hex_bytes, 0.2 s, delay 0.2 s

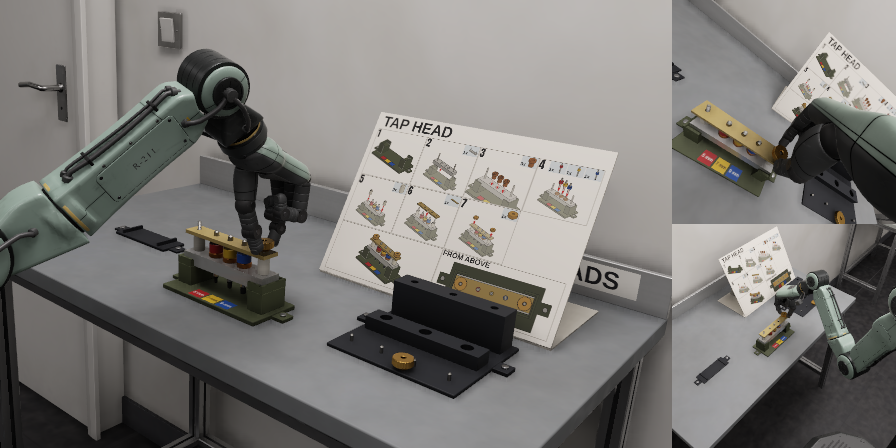R -82 337 1017, 0 100 1, 62 0 78, 10, tips 16 36 149, 22 77 150, 8 54 84, -14 49 75. Camera 453, 2 29 96, 100 -6 0

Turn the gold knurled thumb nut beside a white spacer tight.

800800800800800800DBE7E97DB802811823800800800800800800800
